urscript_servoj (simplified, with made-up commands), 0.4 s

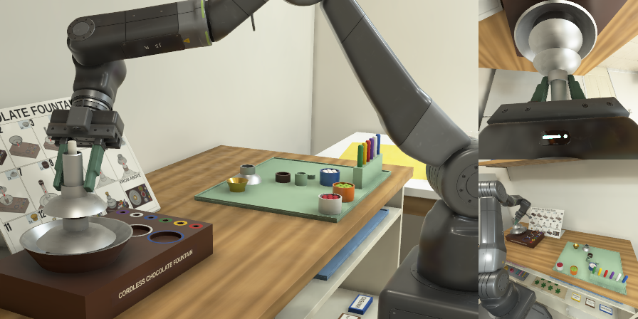R joints -26 48 51 40 79 88, 597 365 1025, -22 60 -77, -94 -35 0, 38. Torso joints 441. Base. Camera -85 1093 1296, 46 -86 -23, -88 -47 0
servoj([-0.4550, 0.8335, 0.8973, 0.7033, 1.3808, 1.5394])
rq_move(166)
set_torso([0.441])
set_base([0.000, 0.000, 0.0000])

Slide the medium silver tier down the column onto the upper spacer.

servoj([-0.4549, 0.8407, 0.9050, 0.7052, 1.3696, 1.5297])
rq_move(124)
set_base([0.000, 0.000, 0.0001])
